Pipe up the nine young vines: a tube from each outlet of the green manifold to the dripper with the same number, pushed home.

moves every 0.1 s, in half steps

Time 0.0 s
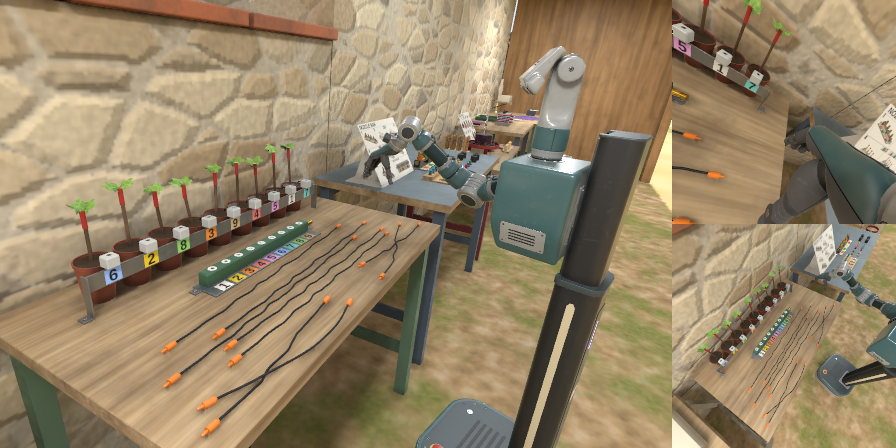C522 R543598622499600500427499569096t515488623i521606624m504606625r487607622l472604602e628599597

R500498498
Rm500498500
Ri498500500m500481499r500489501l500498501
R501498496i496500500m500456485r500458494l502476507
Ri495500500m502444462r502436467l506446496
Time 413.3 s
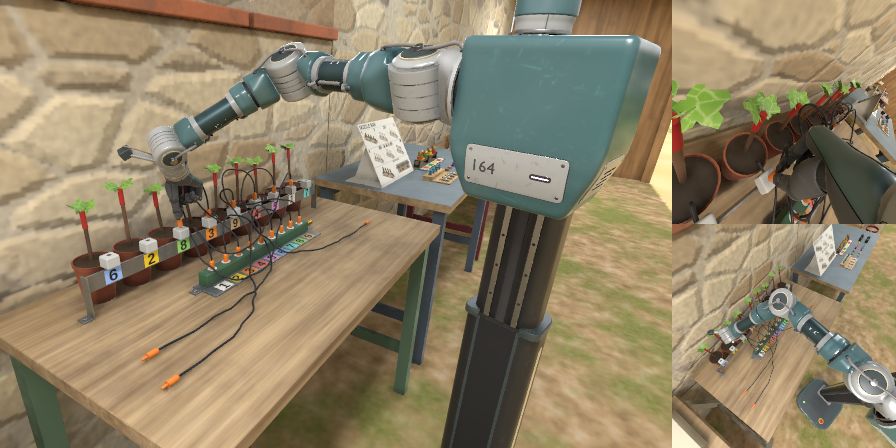C522 R401597502494600500499500600000t515538625i516554626m507544571r490540564l478540558e477507488

Rm500500497r500500497
Ri502488496m500500497l501501498
R504512497r500501498l500501498
R505516497
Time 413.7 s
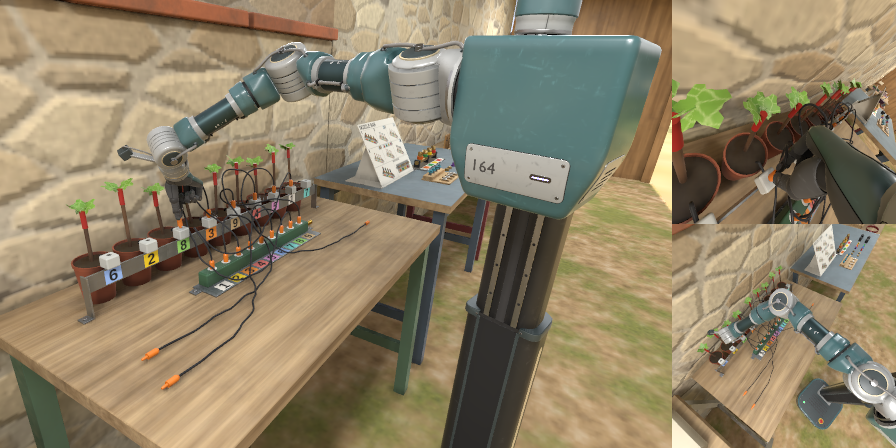C522 R401597502494600500499500600000t515538625i517554626m507544568r490541561l479541555e477507488

R505520495
R505524493
R504528491
R504530491
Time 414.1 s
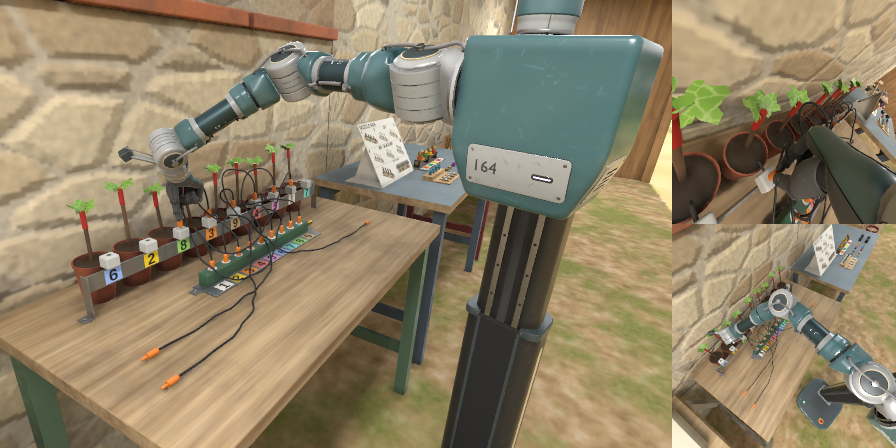C522 R402598502494600500499499600000t515538625i517554626m507544568r490541560l479541554e476507488

hold
R501522494
R501512496
R502496498
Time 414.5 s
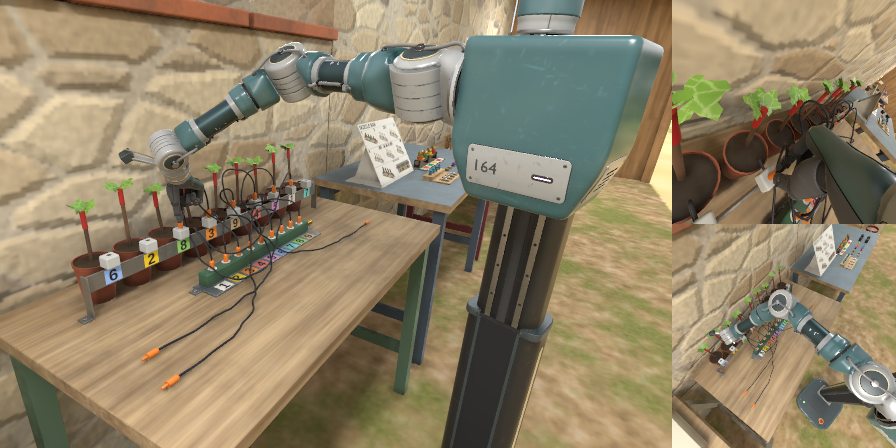C522 R402599502494600500499500600000t515538625i517554626m507544568r490541560l479541554e476507487

R502488500
hold
hold
Rm500500499
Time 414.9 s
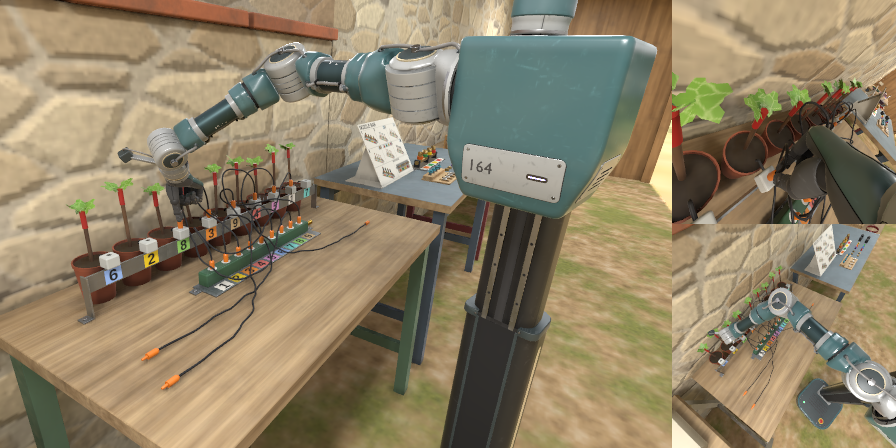C522 R402598502495600500498500600000t514538625i517553626m507544568r490541560l479541554e477507488

R504492499
Rt501508497i501491497m499500500
R504494499t501501499i500499499m500500503r500500502l500500502
R504490499t501494499i499508499m500500506
R504484499t501491499i499511499m500500506l501498504
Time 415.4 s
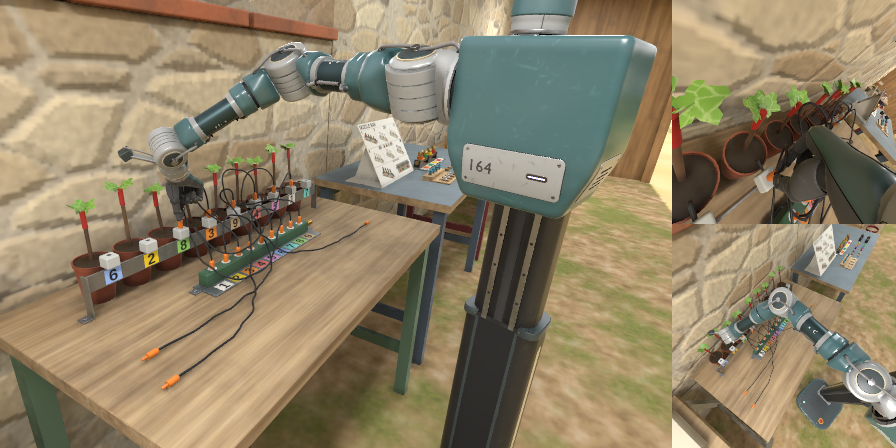C522 R402598502495600500499500600000t515536625i516555626m506544570r490541562l478541556e477506489

R505476493498502500500t501491499i499512499r500500502
R507470486500508498500t500495500i499507500m500500502l500499503
R514466469499518496500i500502500r500500502
R524468448498530492500r500500502
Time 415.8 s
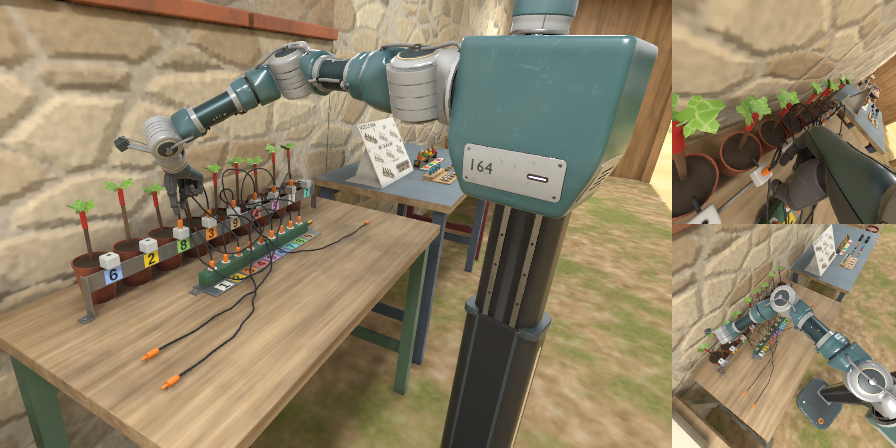C522 R404591497496600500508501600011t515529624i515565625m506544574r490541564l478539559e478506490

R533474424498542488500i500499500
R540484406497552486500r500499501
R543492393495560485500r500499501
R547496390494564483500
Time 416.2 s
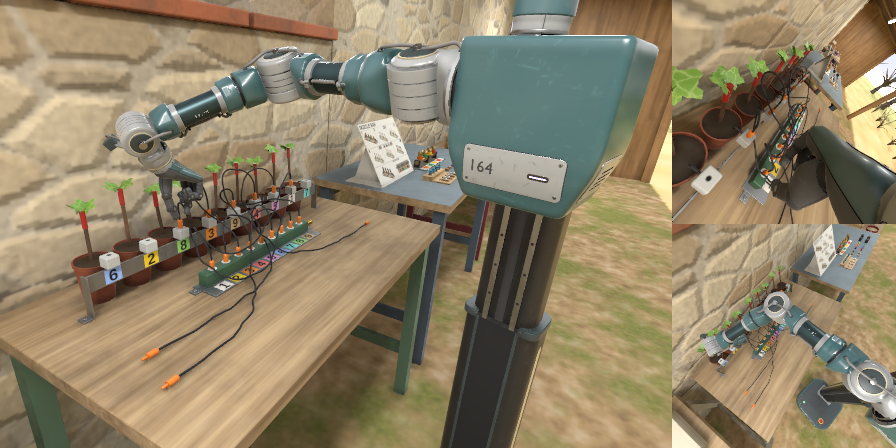C522 R412588478505600496544501590010t515529624i516564625m506544574r490540566l478539559e473508484

R548496390492566483500
R549496392489566486500
R549498392487566486500
R547504394485564485500
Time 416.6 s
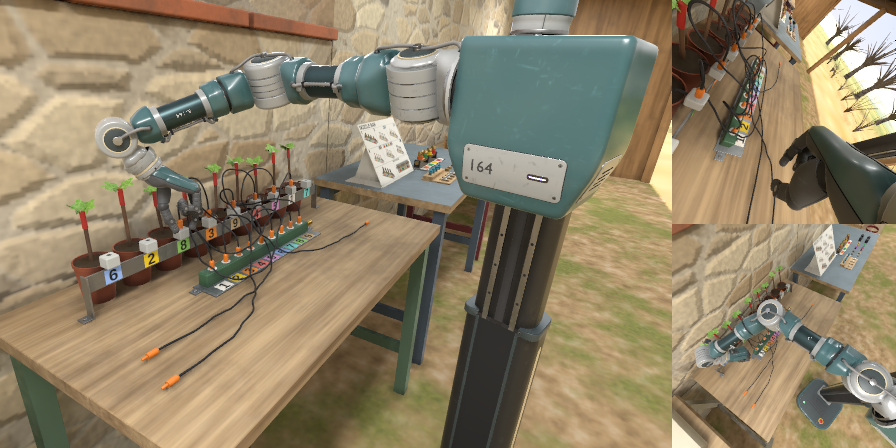C522 R420587458511599487576500565010t515529624i515564625m506544574r490540566l478539559e467511478

R540514398479562486500
R533526403473562487500
R528538408469560486500
R522548412465558489500e490510490
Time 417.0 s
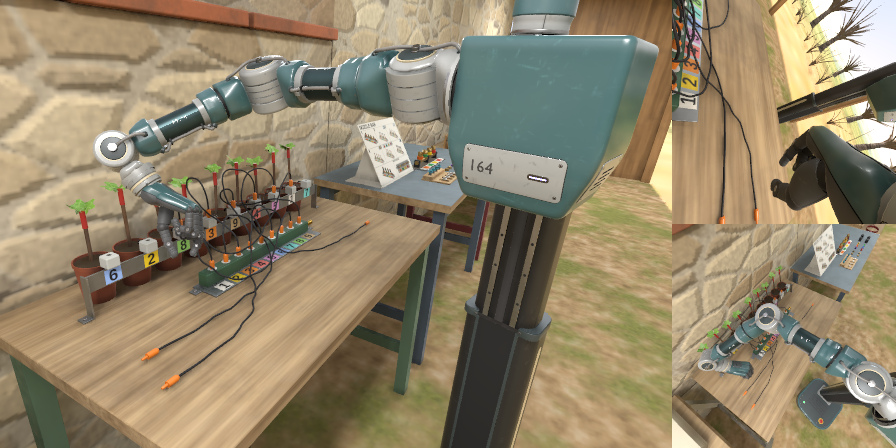C522 R428593434510592462597499522010t515529624i515564625m506544574r490540566l478539559e466513475

R518556412460556492500
R517558413459556498500
R519562414460556502500
R520560412458556507500
